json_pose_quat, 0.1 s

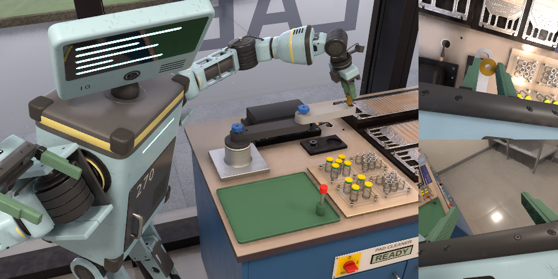R 136 -365 449, 90 10 -42, 13 -99 4, 110. L 549 630 220, 30 23 -93, 59 -80 0, 28. Base. Camera 579 -755 860, -33 79 -52, 93 35 -5
{"right": {"position": [0.136, -0.365, 0.449], "rotation": [0.019, -0.841, -0.065, -0.537], "gripper": 0.110}, "left": {"position": [0.549, 0.630, 0.220], "rotation": [0.061, -0.932, -0.307, -0.183], "gripper": 0.028}, "base": [0.000, 0.000, 0.000]}

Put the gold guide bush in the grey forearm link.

{"right": {"rotation": [0.019, -0.840, -0.065, -0.538]}, "left": {"position": [0.555, 0.643, 0.217], "rotation": [0.062, -0.933, -0.302, -0.187], "gripper": 0.000}}
